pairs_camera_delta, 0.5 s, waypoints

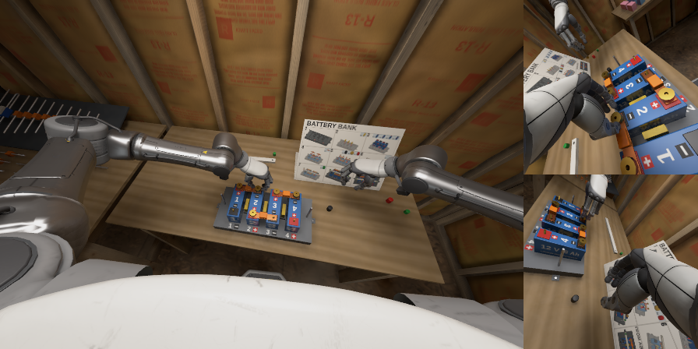R 340 37 664, 0 56 83, -78 -52 35, 29, tips 15 28 134, 26 73 135, 7 73 135, -11 44 71. L -15 49 720, -1 58 82, -100 -6 2, 27, tips 15 -29 134, 26 -73 135, 7 -73 135, -11 -44 71. Base. Head 5 55. Camera 761, 0 -57 -82

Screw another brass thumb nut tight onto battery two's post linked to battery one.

R: position x=-1 y=+0 z=-1 rotation rx=+0.0 ry=+0.1 rz=-0.1 grip=-1 thumb thumb_x=+0 thumb_y=+0 thumb_z=+0 index index_x=+0 index_y=+0 index_z=+1 middle middle_x=+0 middle_y=+1 middle_z=+0 ring ring_x=+0 ring_y=+0 ring_z=-1 | L: position x=-1 y=+0 z=+0 rotation rx=+1.0 ry=-35.0 rz=-51.0 grip=+1 thumb thumb_x=+0 thumb_y=+0 thumb_z=+0 index index_x=+0 index_y=-1 index_z=+0 middle middle_x=+0 middle_y=-1 middle_z=+0 ring ring_x=+0 ring_y=+0 ring_z=+0 | base forward=+0 left=+0 turn_left=+0.0 | head pan=+0.1 tilt=+0.0
